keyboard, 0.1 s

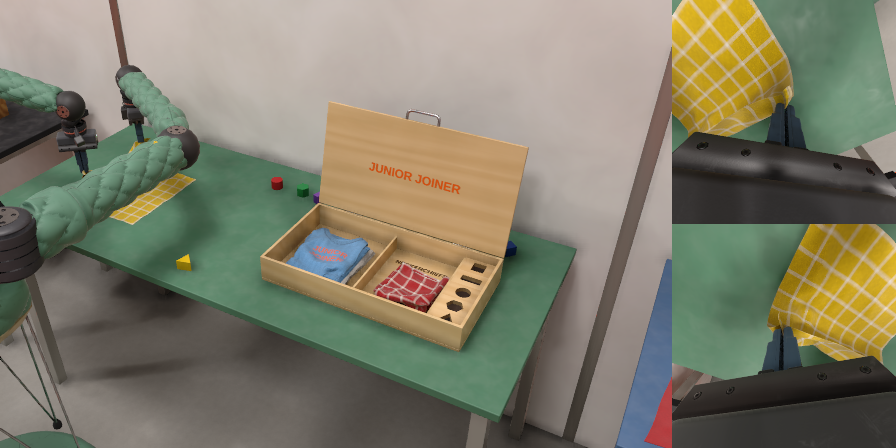R -655 1048 2057, 0 100 0, 22 0 -97, 2. L -782 1049 1855, 0 100 0, -98 0 -22, 2. Base. Camera 1172, 0 56 83, 100 0 0

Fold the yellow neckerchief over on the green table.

R> d7 s4 z2 L> d8 s5 z2
